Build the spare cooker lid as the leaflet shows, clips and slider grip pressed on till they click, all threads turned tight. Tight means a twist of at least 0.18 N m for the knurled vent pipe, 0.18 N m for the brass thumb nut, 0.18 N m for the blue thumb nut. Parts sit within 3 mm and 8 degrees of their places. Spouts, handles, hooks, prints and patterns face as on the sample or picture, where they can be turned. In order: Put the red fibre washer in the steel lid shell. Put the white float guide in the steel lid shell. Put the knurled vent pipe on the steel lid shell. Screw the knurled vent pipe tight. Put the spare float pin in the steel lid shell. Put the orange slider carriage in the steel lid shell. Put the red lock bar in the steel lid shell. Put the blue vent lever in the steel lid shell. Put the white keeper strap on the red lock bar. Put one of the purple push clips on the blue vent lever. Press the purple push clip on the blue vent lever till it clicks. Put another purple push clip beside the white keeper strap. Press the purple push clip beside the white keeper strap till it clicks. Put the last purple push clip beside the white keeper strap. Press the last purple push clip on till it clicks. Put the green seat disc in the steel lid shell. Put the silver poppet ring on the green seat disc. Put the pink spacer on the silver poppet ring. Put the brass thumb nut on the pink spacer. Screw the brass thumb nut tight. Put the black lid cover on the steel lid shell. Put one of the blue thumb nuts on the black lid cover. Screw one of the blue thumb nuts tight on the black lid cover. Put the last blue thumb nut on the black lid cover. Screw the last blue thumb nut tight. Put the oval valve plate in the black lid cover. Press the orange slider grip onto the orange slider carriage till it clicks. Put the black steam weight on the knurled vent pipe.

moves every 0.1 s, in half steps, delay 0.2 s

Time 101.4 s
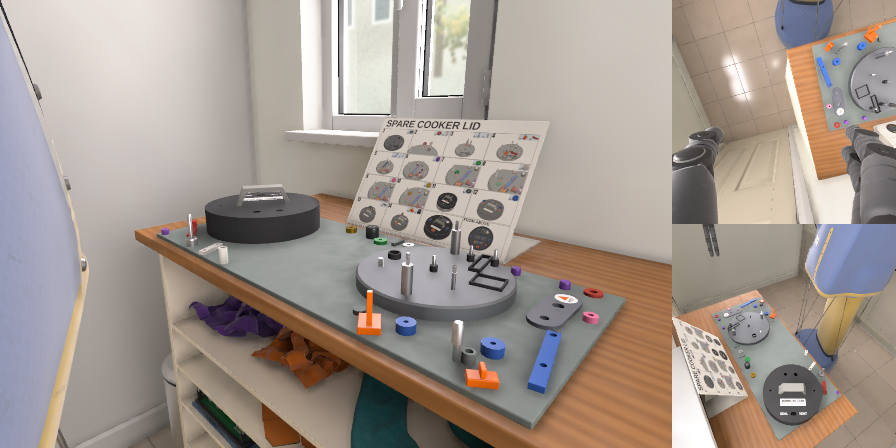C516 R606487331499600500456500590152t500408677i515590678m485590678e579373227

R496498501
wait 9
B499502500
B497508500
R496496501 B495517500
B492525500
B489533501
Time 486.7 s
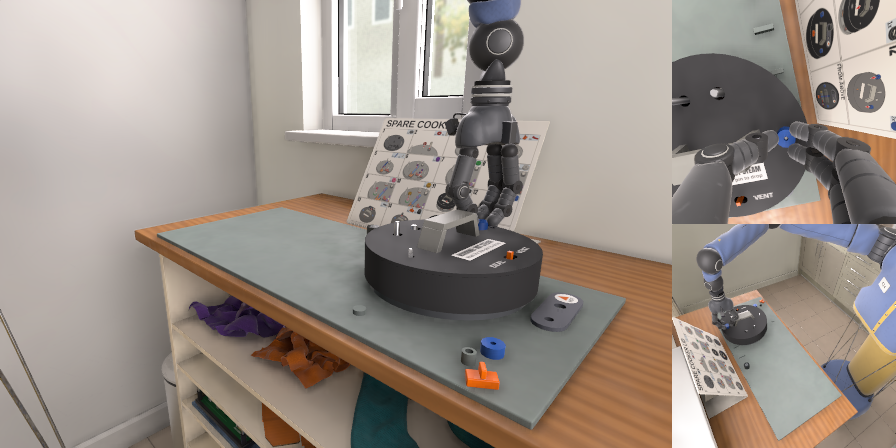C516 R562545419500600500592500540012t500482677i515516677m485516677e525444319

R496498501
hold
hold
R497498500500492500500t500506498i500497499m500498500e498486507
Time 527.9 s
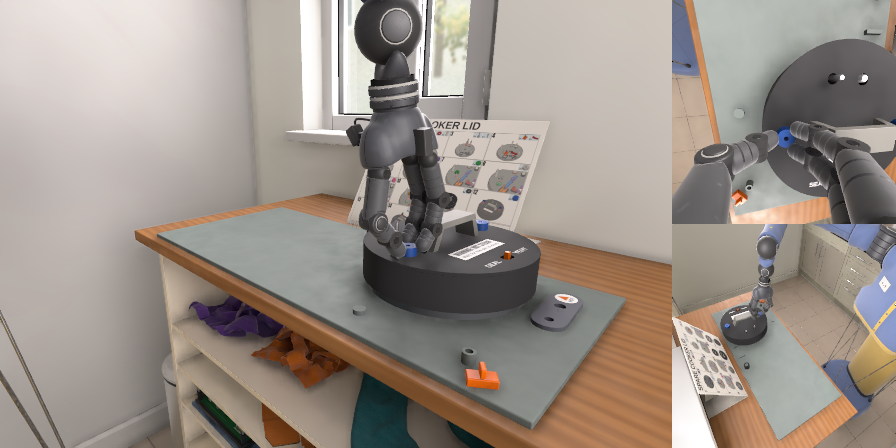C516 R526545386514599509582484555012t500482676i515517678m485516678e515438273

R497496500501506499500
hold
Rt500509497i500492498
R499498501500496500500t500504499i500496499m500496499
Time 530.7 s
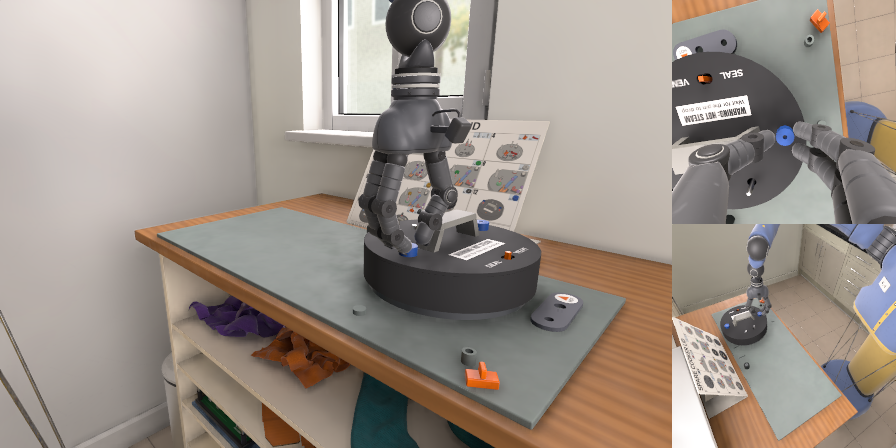C516 R527543387500600500417500445023t500477676i515521678m485522678e514418286

R494498503500408500500
R494496503499404499500
R496496504496402498500
R496496504493400498500e499478531
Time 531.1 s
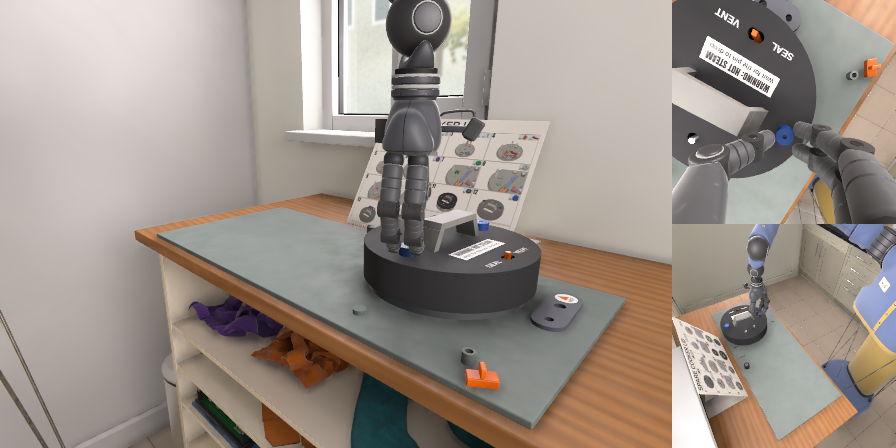C516 R527543387500600500471500404023t500477676i515521678m485522678e514417287

R494498503490400498500
R493498501490398495500e496470534
R494500500490398493500
R494500500492398491500
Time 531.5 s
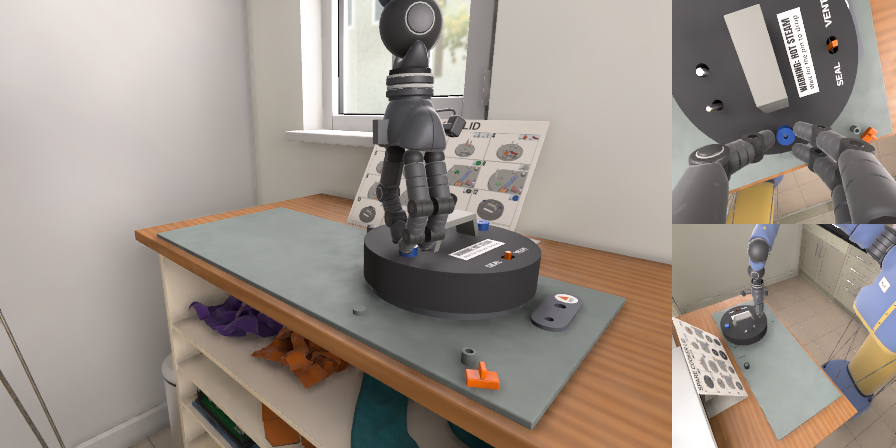C516 R527544387502600496544495410023t500477676i515521678m485522678e514412293

R493506498493398493500
R493506498495400491500e495490489
R494504497499428493500
R496500498500468497500
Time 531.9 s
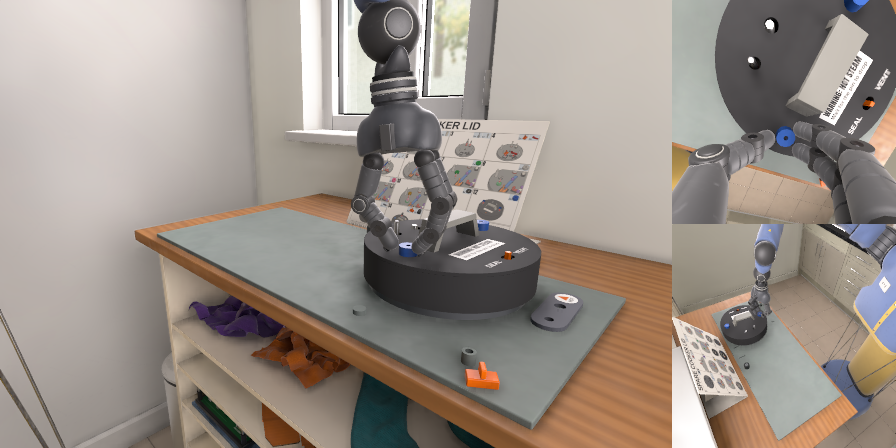C516 R526545387512599496593487467023t500477676i515521678m485522678e513407296

hold
hold
R497498503500504500500i500499500m500498500
R498498504500524500500t500504501i500495500m500494500e513536493
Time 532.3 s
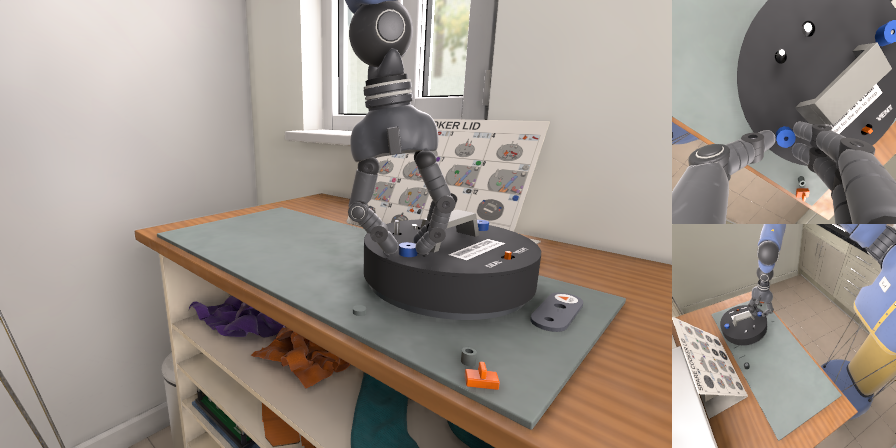C516 R526545386515599499598485490022t500477676i515521678m485522678e512406294

R500498503500548503500
R501500501504574507500t500505500i500495500m500494500
R500500503505594509500t500501499i500499499m500498499
R500498503505604509500t500505498i500497499m500497498
